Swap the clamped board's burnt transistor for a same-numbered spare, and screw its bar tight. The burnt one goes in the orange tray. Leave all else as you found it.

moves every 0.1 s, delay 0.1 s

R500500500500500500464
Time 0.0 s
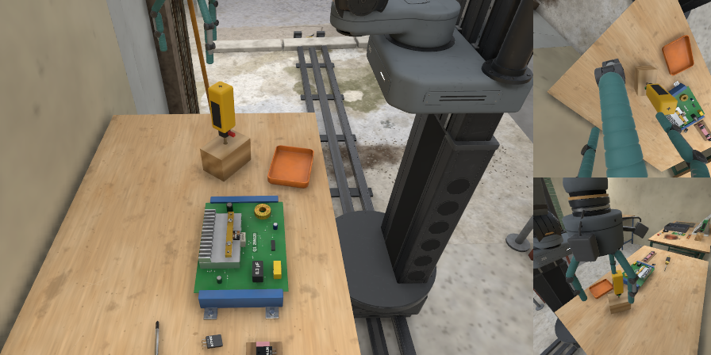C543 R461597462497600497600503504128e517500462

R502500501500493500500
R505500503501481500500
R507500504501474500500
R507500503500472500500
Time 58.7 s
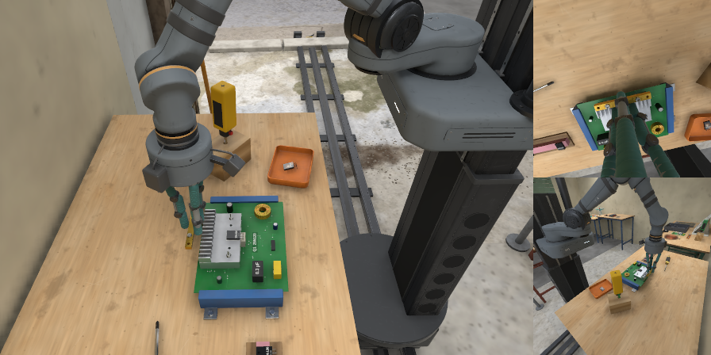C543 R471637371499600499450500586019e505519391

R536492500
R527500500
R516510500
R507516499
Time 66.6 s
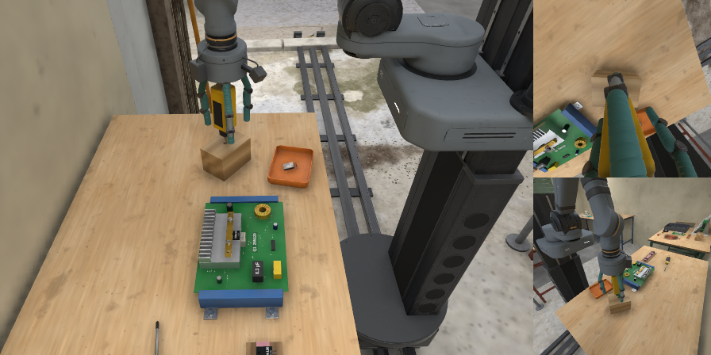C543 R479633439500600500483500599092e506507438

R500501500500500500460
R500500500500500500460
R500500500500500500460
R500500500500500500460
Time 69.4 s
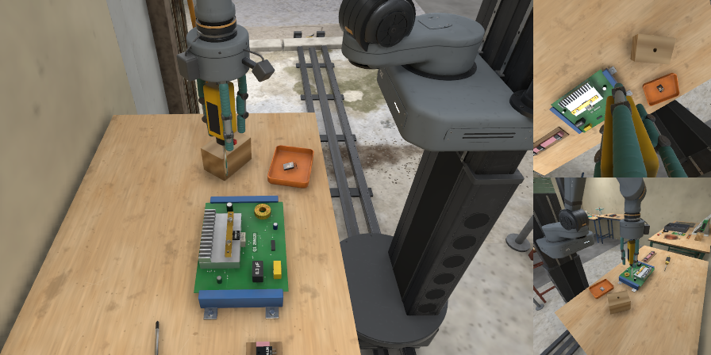C543 R483612398502600502483498599051e523500412

R504501455
R503500466
R501500479
R500499492
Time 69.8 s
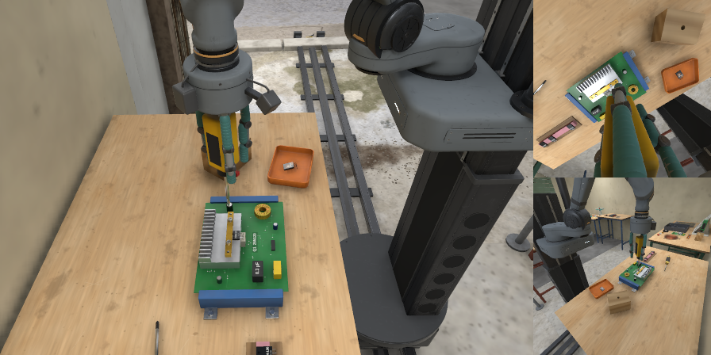C543 R485613381502600502483498599051e523502402

R500499499500500500500
hold
hold
R501504499
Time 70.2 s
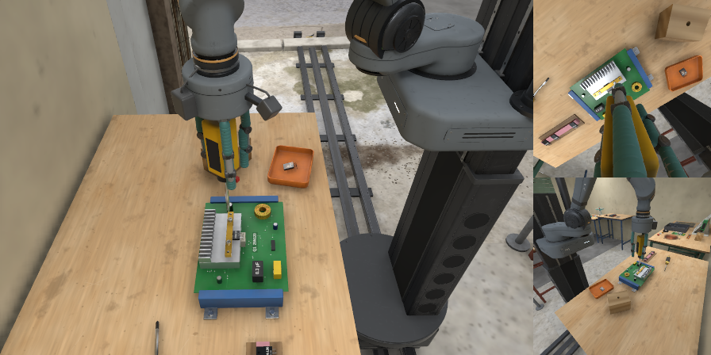C543 R484613380502600502483498599051e523502402

R503509498500500501500
R502509498
R500506499
R500506500
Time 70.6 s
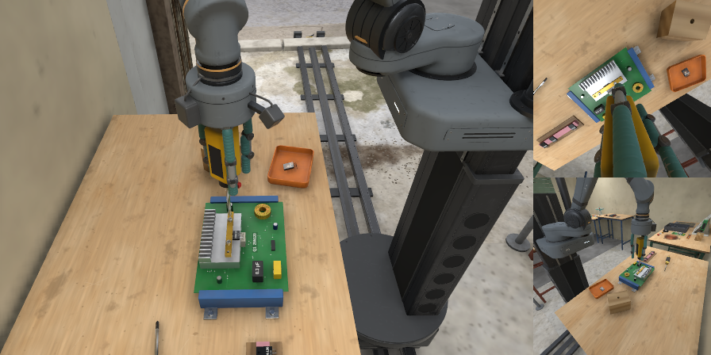C543 R485617379501600502483498599051e521503400

R501507500
R500506501
hold
hold
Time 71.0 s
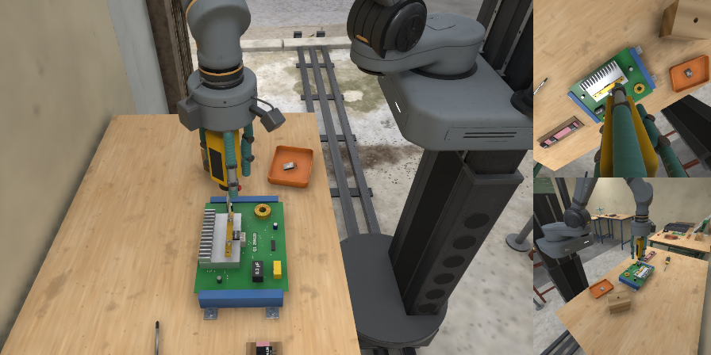C543 R485618379500600501483499599051e521503400

hold
hold
hold
R500506501
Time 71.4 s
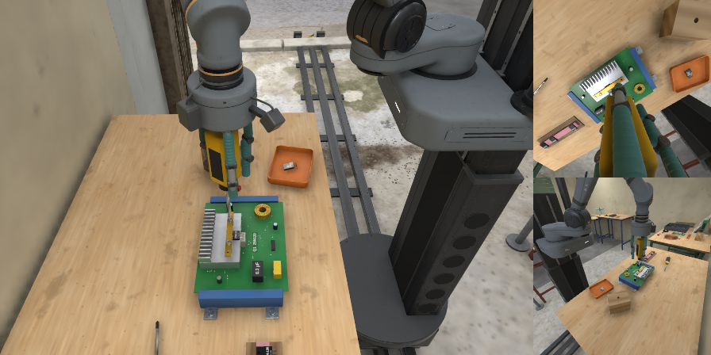C543 R485618379500600501483499599051e521504400

hold
hold
hold
R500506501
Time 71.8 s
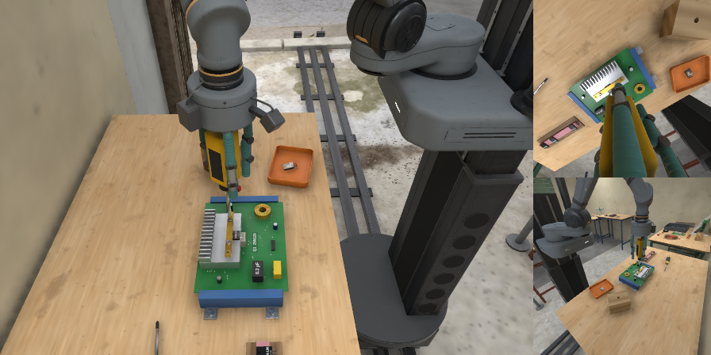C543 R485618378500600501483499599051e521504400

hold
hold
R500506501
hold
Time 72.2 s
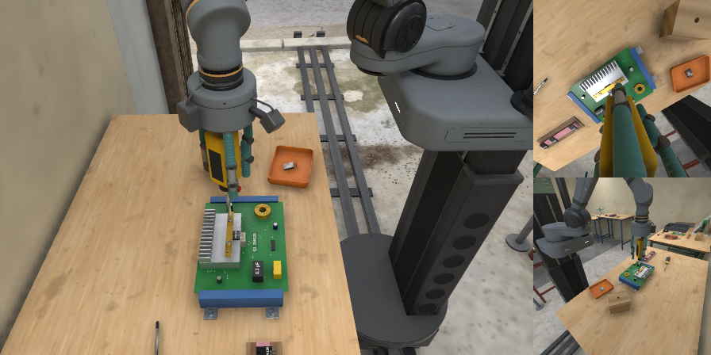C543 R485618378500600501483499599051e521504400

R501506501
hold
R500506501
hold
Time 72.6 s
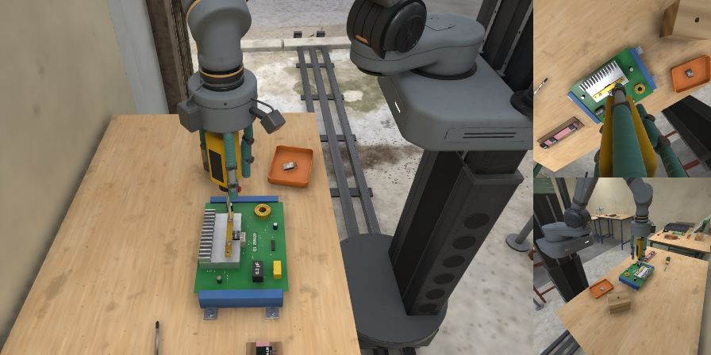C543 R485618378500600501483499599051e521504400

R500506501
hold
R500506501
hold
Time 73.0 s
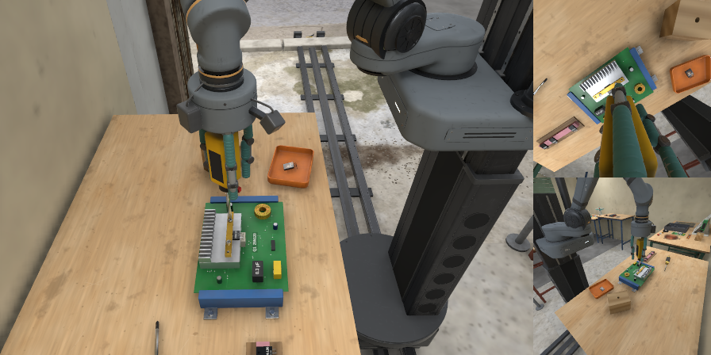C543 R485619378500600501483499599051e521504400

hold
R501506501
hold
R501506502
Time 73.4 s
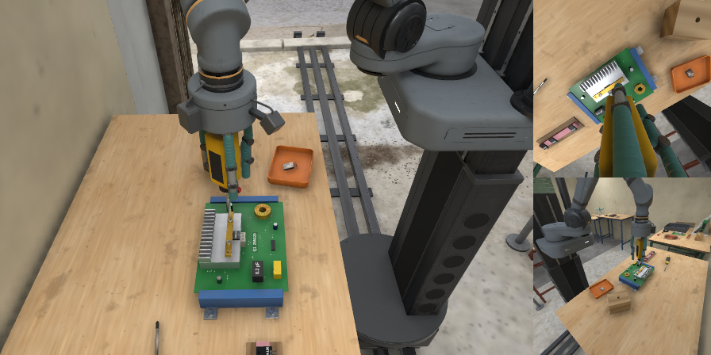C543 R485619378500600501483499599051e521504400

hold
hold
hold
hold
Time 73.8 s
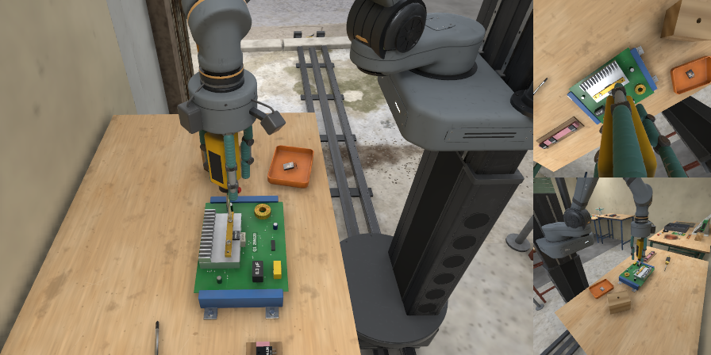C543 R485619378500600501482499598051e521504400

hold
hold
R501504502501500499500
R501501502501498499500
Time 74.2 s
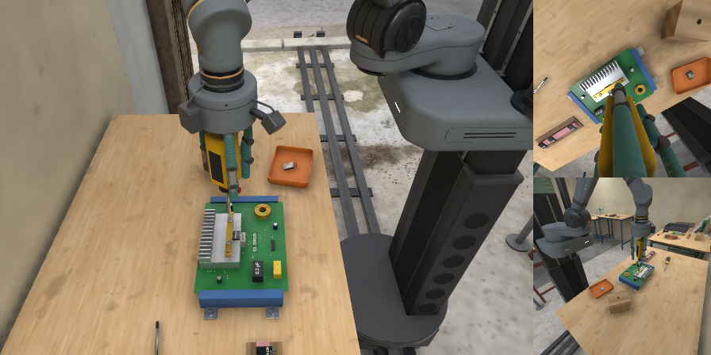C543 R485619379500600501481499598051e521504400

R501495501501498499500
R501489500
R500486492500502500500
R500490483499504501500
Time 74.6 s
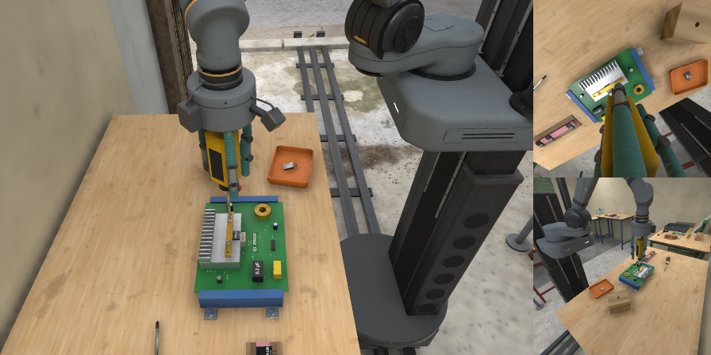C543 R485616378501600502480499598051e522503400

R500496474500503501500
R500500470500501501500
R500503476
R500506486499500501500
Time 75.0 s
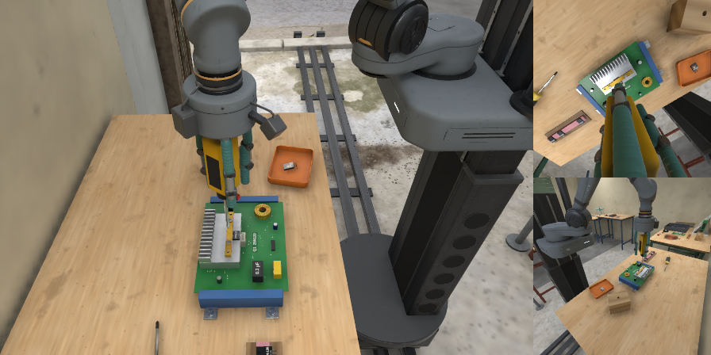C543 R485615367500600502483498599051e523505393

R500507494
R500506499
R500506500
R499508500
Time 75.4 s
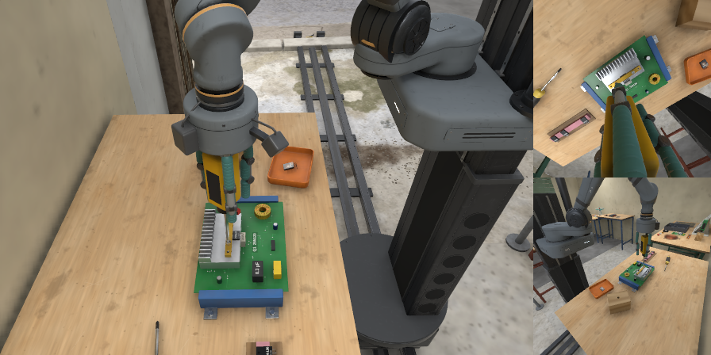C543 R485618365499600501483499599051e522506392

hold
R500508501
hold
hold
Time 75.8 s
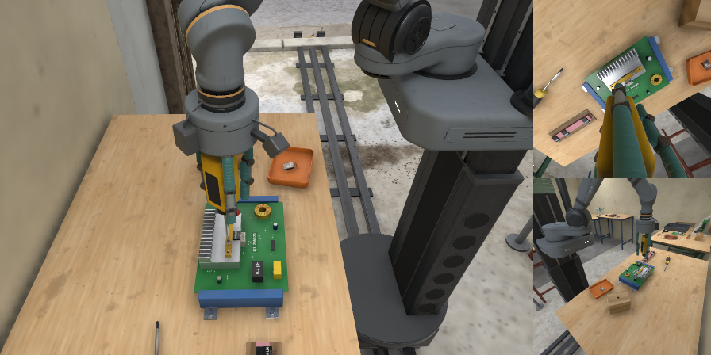C543 R485618364498600500483500599051e522506392

hold
hold
hold
R501507501
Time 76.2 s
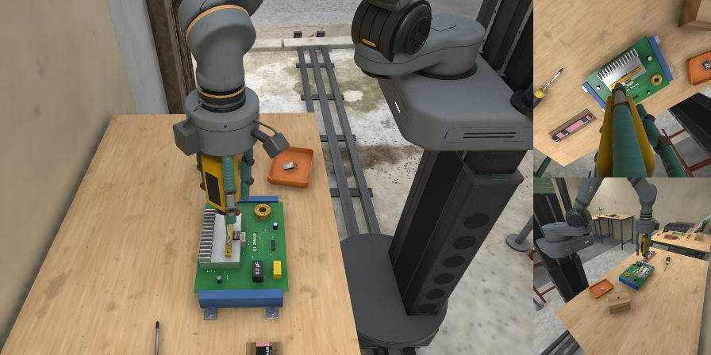C543 R485618364498600500483500599051e522506392

hold
hold
hold
R500507502
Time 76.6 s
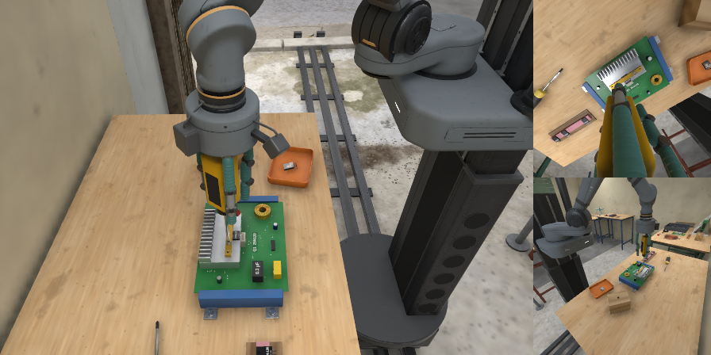C543 R485618364498600500483500599051e522506391

hold
hold
R501507501
hold
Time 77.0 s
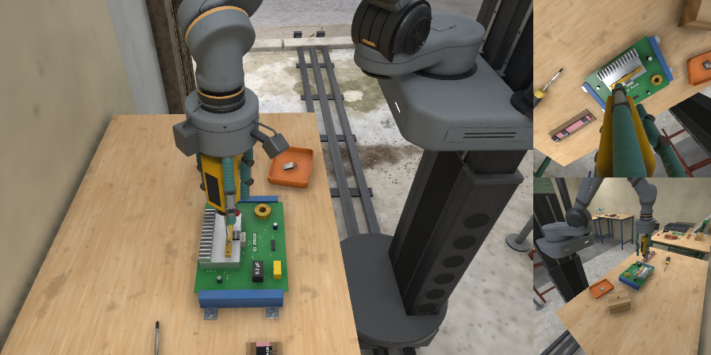C543 R485619364498600500483500599051e521506391

hold
hold
hold
R500507502
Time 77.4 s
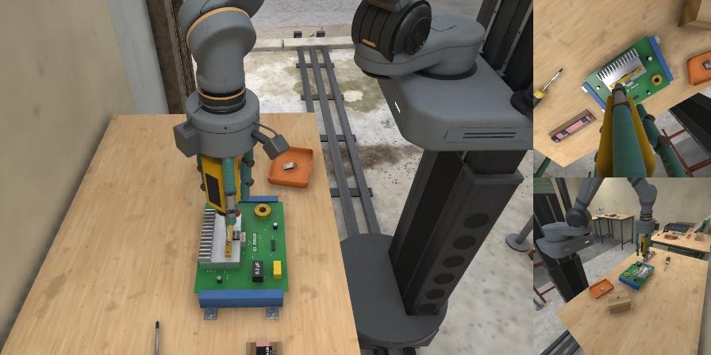C543 R485619364498600500483500599051e522506391

hold
hold
hold
R501507501
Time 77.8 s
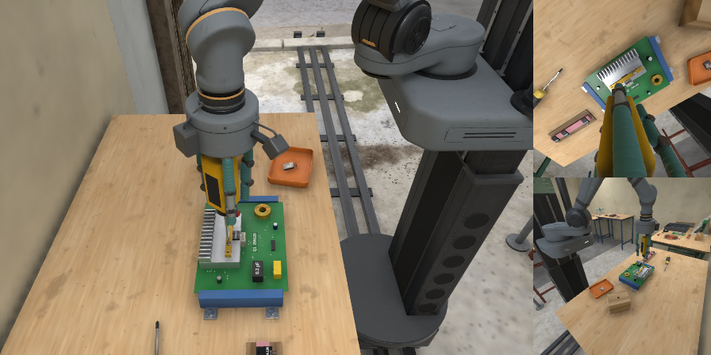C543 R485619364498600500483500599051e521506391

hold
hold
hold
hold
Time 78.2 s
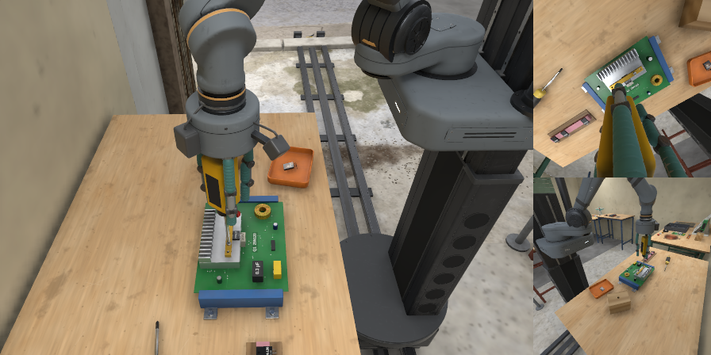C543 R485619364498600500482500598051e521506391

hold
hold
hold
hold
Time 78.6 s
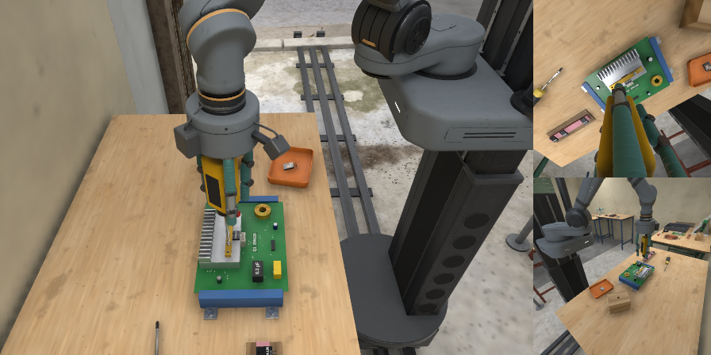C543 R485619364498600500481499598051e521506391

R500507502
hold
hold
R500505502500498499500
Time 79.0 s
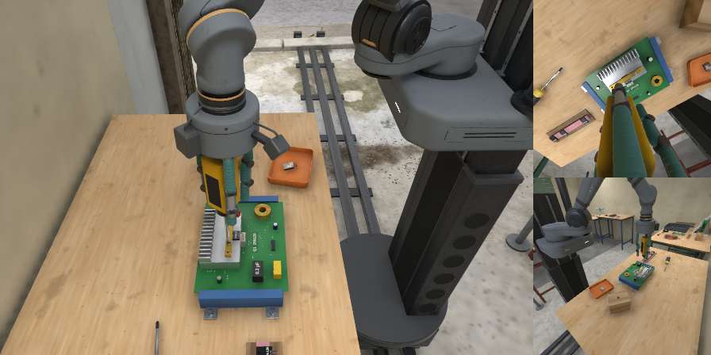C543 R485619364498600500481500598051e521506391

R500502502501494499500
R501495502501495499500
R501487502
R501484506500504500500
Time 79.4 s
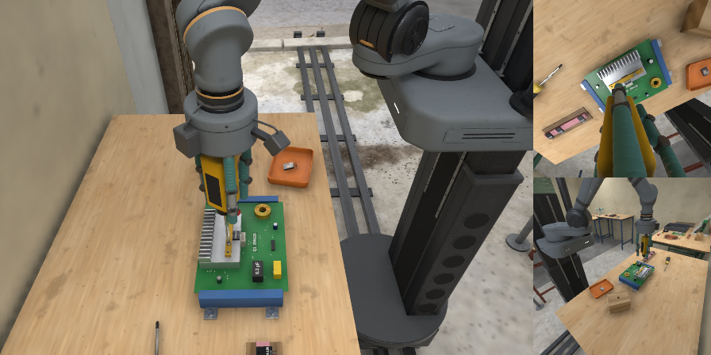C543 R485617365499600500476499597051e522505393

R499487512500508500500
R497494525500506500500
R496498536
R496499545
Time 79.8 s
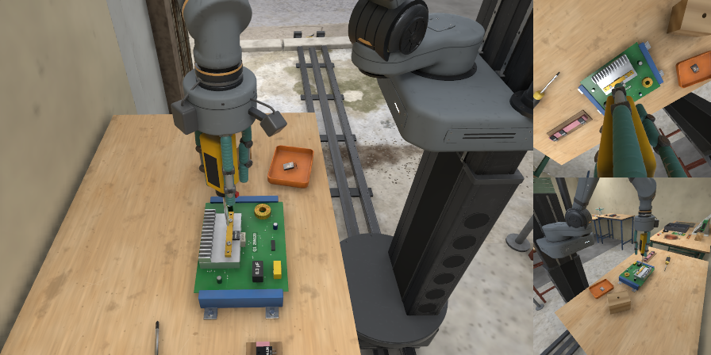C543 R484614375499600500483500599051e524502400

R496499550
R496499552
R496499552
R496499552
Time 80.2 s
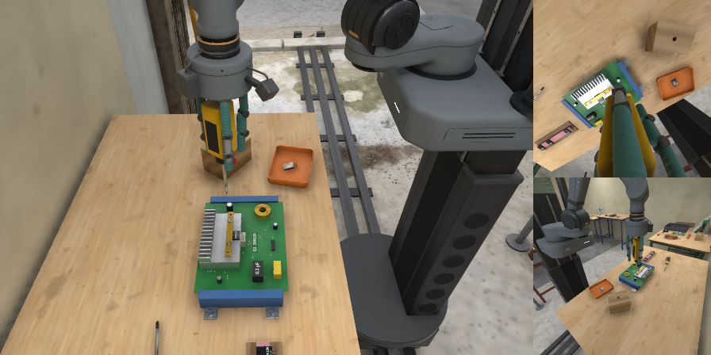C543 R482614398499600500483500599051e523500414

R495499552500500501500
R495499552
R496499552
R496500550
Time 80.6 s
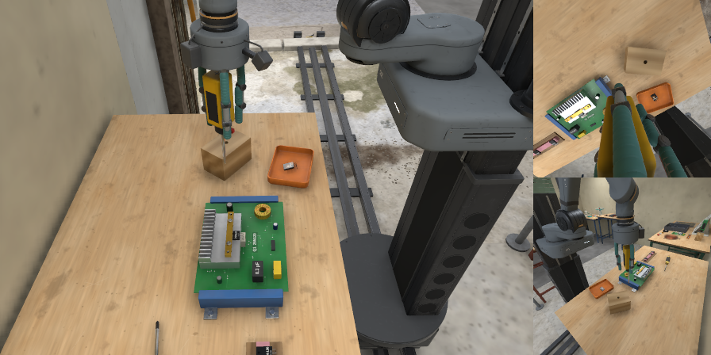C543 R480614421498600499483501599051e523498428

R496500546
R497499537
R498499527
R499499514
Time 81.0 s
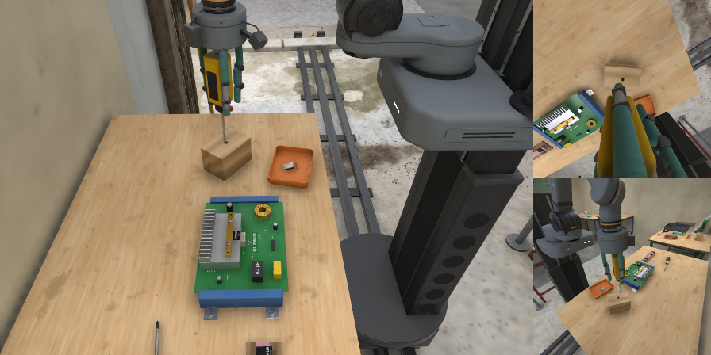C543 R478614437498600499483501599051e522498438

R500499504
hold
hold
hold
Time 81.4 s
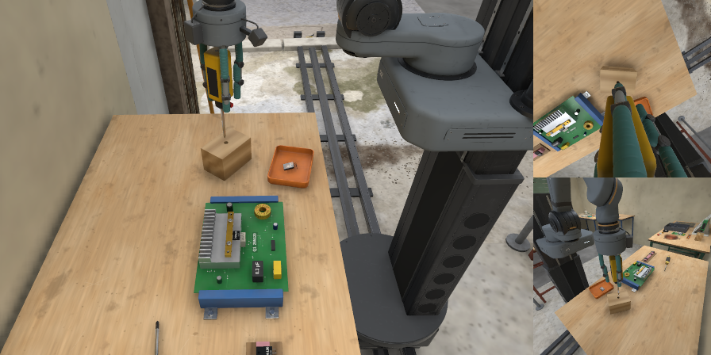C543 R478614438498600500483500599051e522498438

R501504501
R501510501
R500513501
R500513500
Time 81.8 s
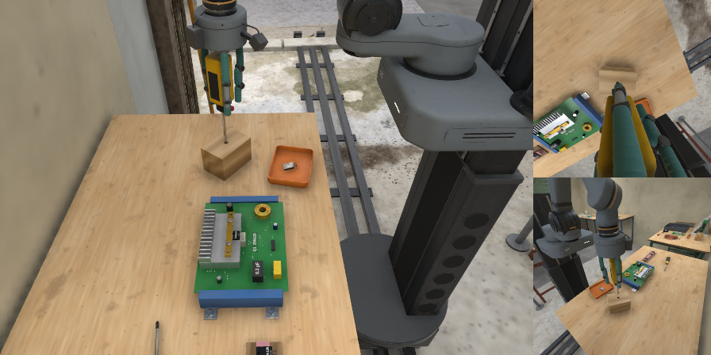C543 R478618439498600500483500599051e519500438

R501517500
R501522500
R500524500
R500524500
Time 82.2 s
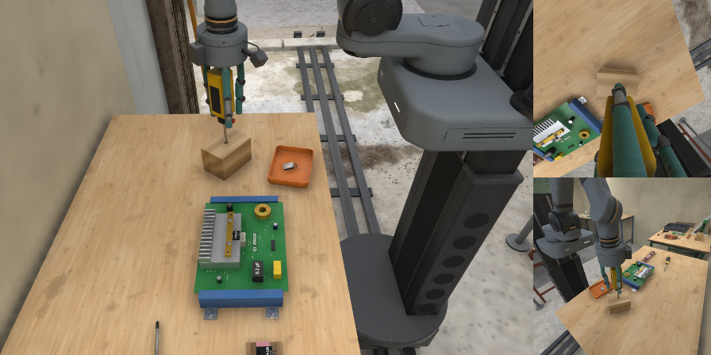C543 R479627439498600500483500599051e512504438

R500518500
R500511500
R500505500
hold
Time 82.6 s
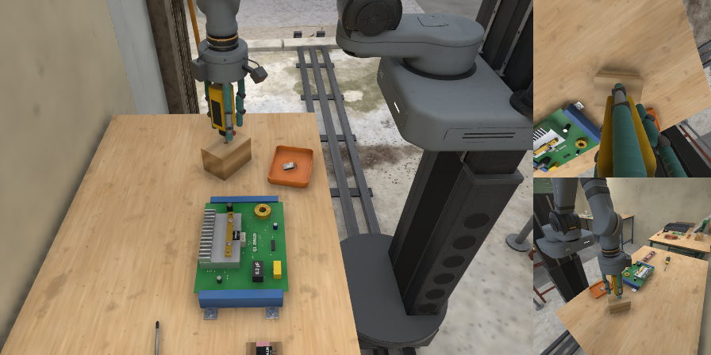C543 R479634439498600500483500599051e506507438

hold
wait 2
Re501500505
hold
Re502501508
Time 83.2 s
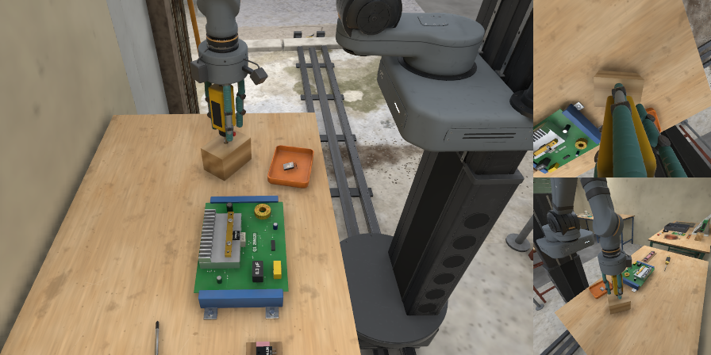C543 R479634439498600500483500599051e507507439

Re503502509
Re504503508
Re504503508
Re504503508
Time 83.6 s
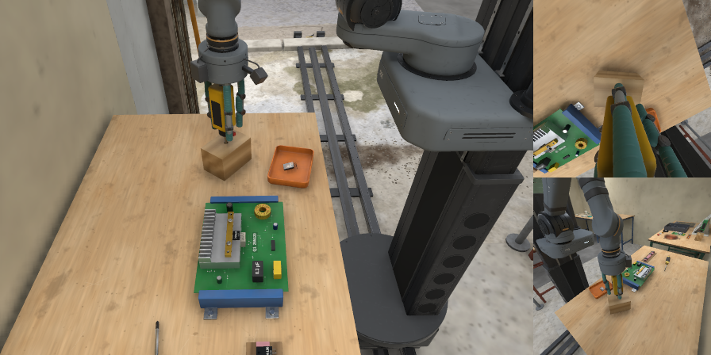C543 R479634439498600500483500599051e508508443

Re505504508
Re506504508
Re506505508
Re505505507
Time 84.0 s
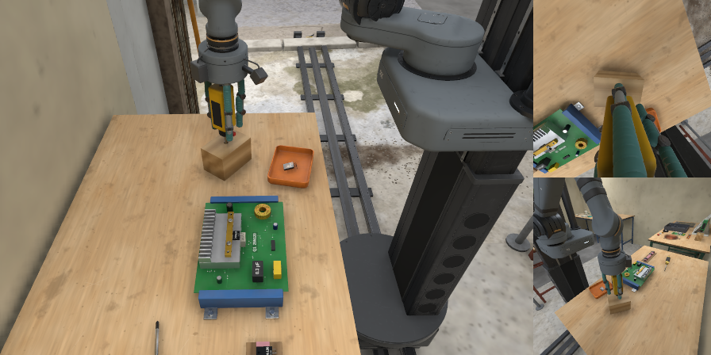C543 R478634439498600500483500599051e510510446

Re506505507
Re508507508
Re509507508
Re508507507
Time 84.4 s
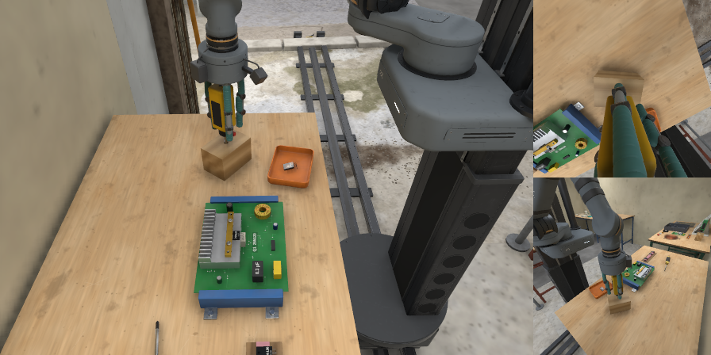C543 R478634439498600500483500599051e513512449

Re507506506
Re508508506
R500500499500500500529
Re506504503
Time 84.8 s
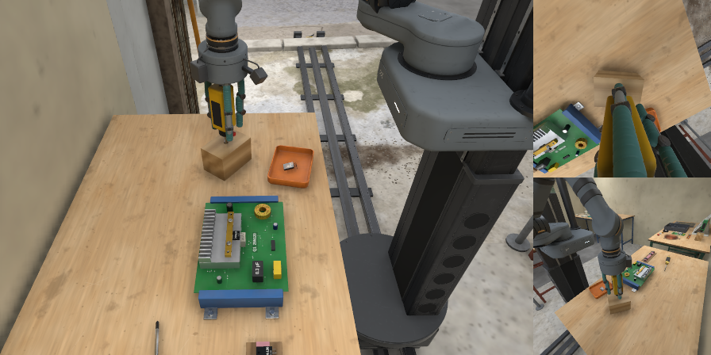C543 R479634439498600500483500599052e516515451

R500499500
hold
R500500500
hold
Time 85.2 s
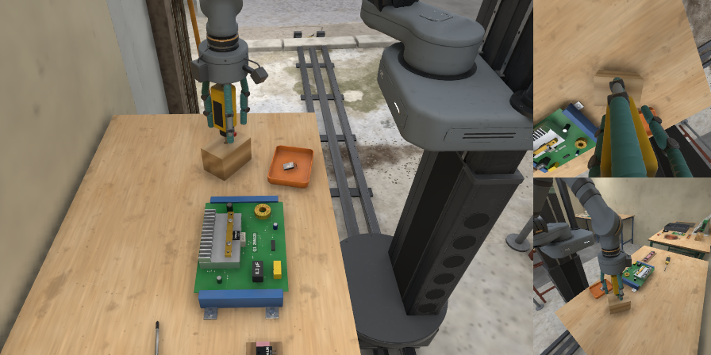C543 R479633439498600500483500599080e517516452

R500500500
R500499500
R500495500
R500487500
R501477500
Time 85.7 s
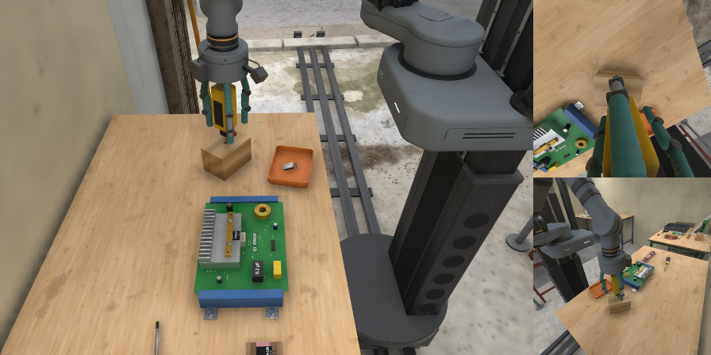C543 R479632439498600500483500599080e518514452

R501465500
R501456500
R501451500
R501453500500500502500
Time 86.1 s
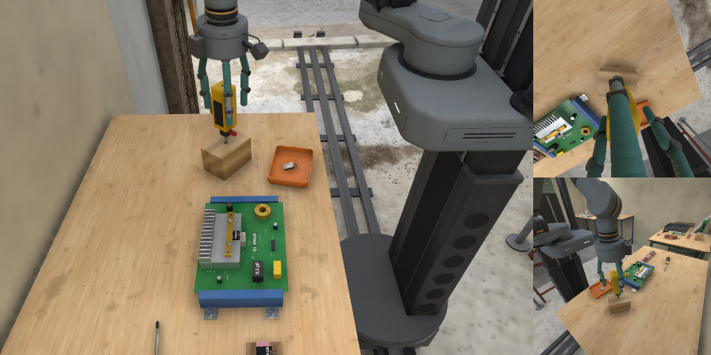C543 R479615439498600500483500599080e527505455

R499462500500500508500
R500472500501500513500
R504480501501501515500
R509485501501501517500
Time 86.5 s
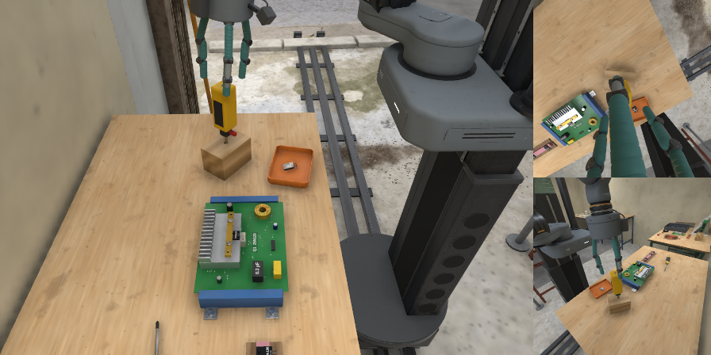C543 R479600439483599500483497599080e542498459

R515491500501500518500
R519495500501500517500
R521496500500500516500
R521497499500500516500
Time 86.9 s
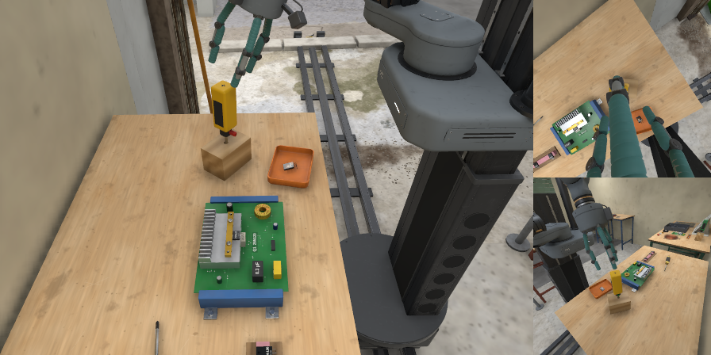C543 R486596439457590502485491598080e560495464

R521497500500501516500
R521497499500500516500e532502499
R520497498500500515500
R519497496499500514500
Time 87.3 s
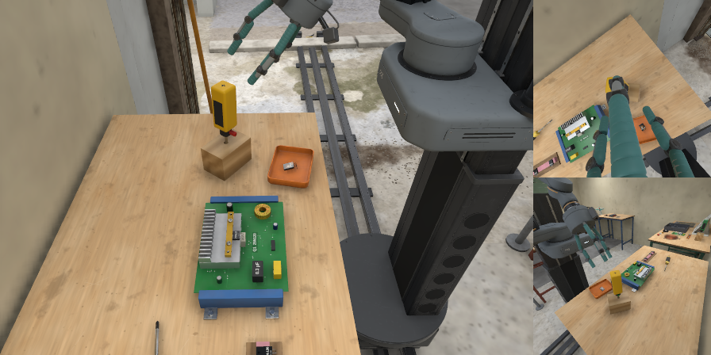C543 R495595440436577503488487598080e573495465

R509498496499499508500
hold
hold
hold
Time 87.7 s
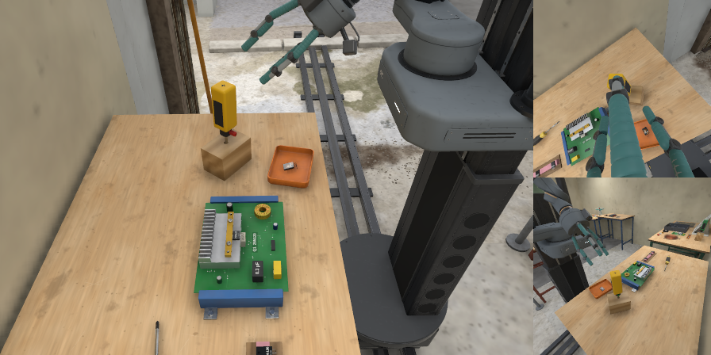C543 R499594439428570502489486598080e576495464

hold
hold
hold
hold
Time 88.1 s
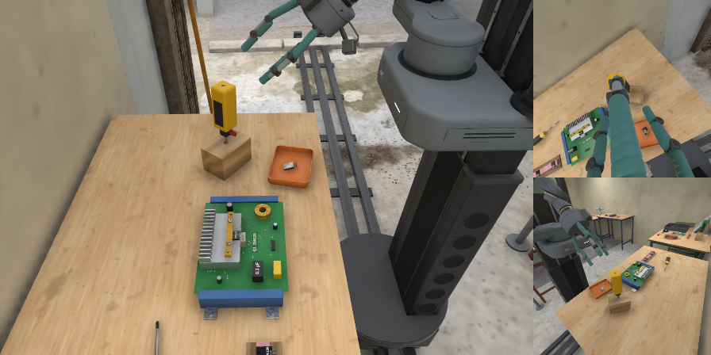C543 R499594439429570502489486598080e575495464

hold
hold
hold
hold
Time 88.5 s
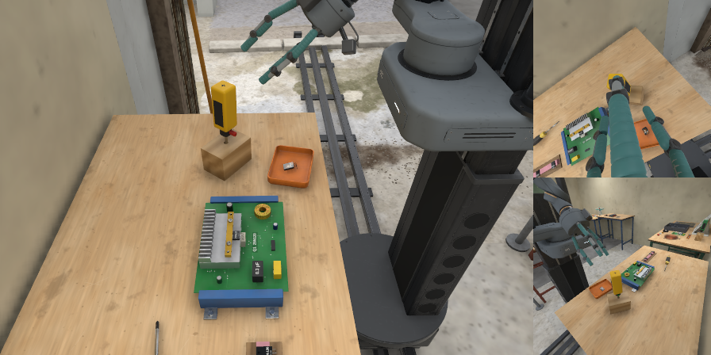C543 R499594439429570501489486598080e575495464

hold
hold
hold
hold
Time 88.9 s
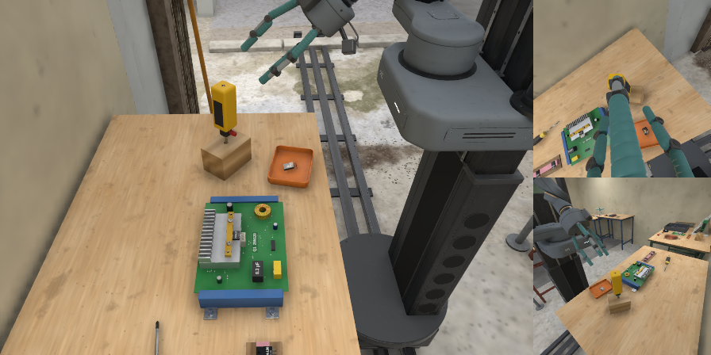C543 R499594439429570501489486598080e575495464

done
